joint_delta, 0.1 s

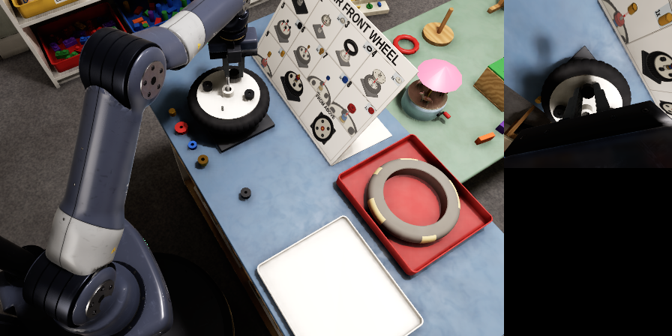R joints -34 53 49 0 78 147, 555 335 103, -1 0 -100, 92 -40 0, 24. Torso joints 412. Base. Camera 249 -266 843, 24 41 -88, 86 -51 0

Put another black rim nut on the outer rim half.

R500503497502506674510 B500500500
